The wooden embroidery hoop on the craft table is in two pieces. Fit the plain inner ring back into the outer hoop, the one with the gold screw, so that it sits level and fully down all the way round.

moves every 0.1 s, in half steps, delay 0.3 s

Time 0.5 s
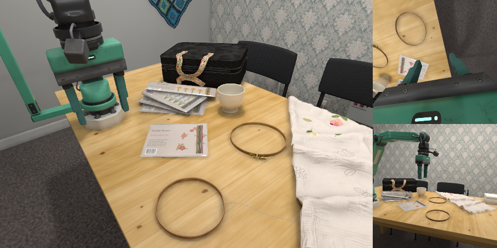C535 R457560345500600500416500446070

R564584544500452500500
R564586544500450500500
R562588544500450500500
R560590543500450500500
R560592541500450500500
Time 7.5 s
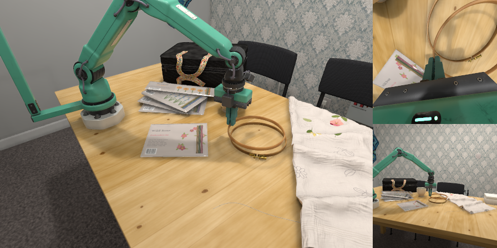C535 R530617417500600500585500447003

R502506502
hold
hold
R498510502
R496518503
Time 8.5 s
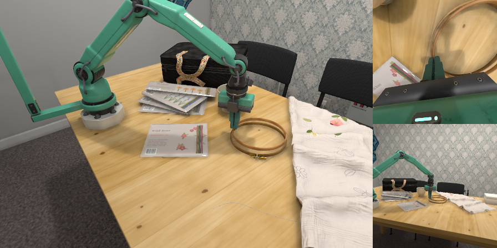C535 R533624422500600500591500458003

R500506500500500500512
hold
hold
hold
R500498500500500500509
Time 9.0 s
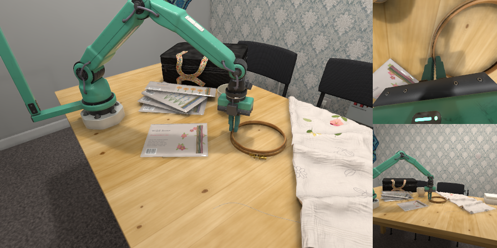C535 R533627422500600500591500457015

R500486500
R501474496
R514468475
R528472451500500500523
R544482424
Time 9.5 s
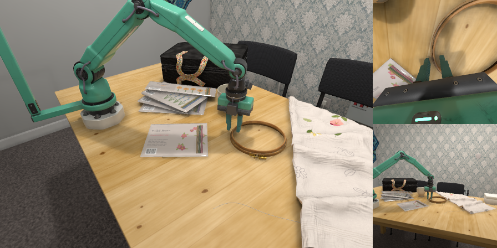C535 R533626422500600500591500457024

R551492408500500500532
R555498405
R552502410500500498540
R540502428500500498533
R529502446
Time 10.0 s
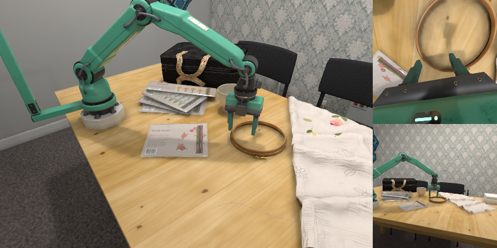C535 R539622411500600500591500458077

R517502469
R509502482500500500500
hold
hold
hold
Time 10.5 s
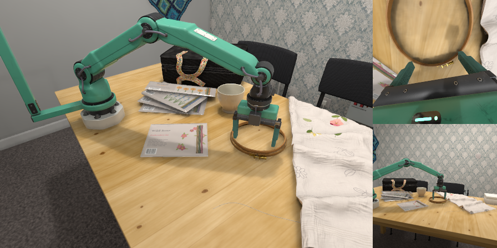C535 R546622399500600500591500458110

hold
R500510502
R500520502
R500528502
R500528500
R500526500
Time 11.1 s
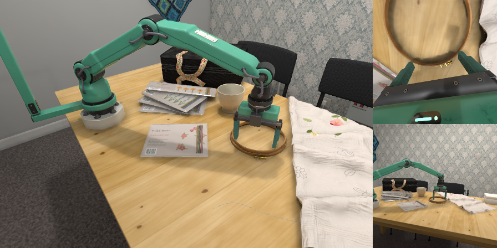C535 R546623399500600500591500458110

R500526500
R500526500
R500524500
R498520500
R498520500
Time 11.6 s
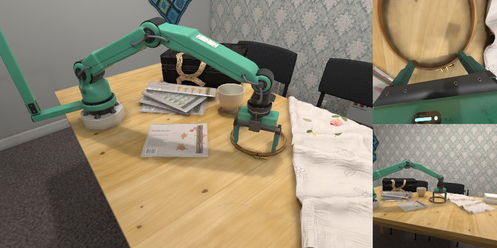C535 R546627399500600500591500458110

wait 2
R498508500
R498494500
R496468501
R494436503
R485408507
R473400511
R464408514
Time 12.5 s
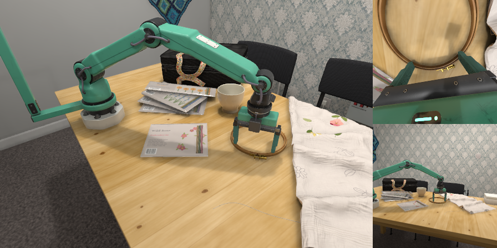C535 R546626399500600500591500458110

R460422515
R464442514
R471460511
R483476507
hold
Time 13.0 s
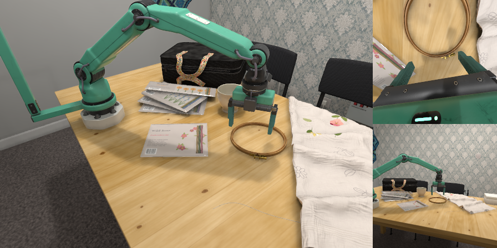C535 R541609401500600500591500458110

hold
hold
hold
hold
hold
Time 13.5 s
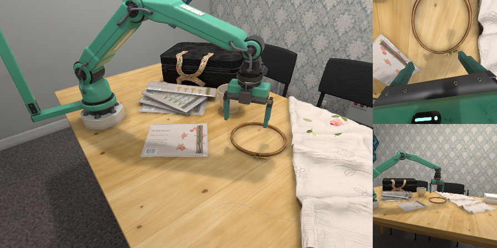C535 R538605402500600500591500458110

hold
hold
hold
hold
hold
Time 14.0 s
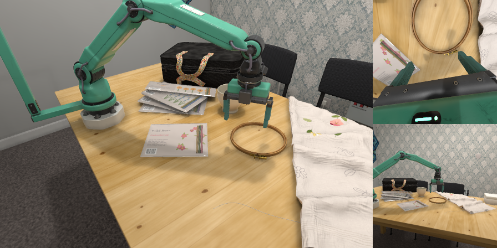C535 R538605402500600500591500458110

hold
hold
hold
hold
hold
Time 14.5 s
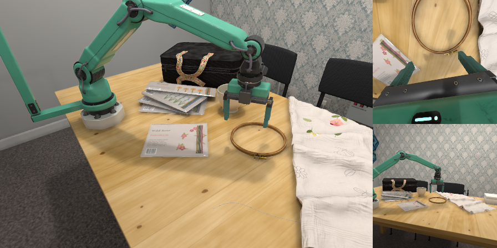C535 R538605402500600500591500458110

done
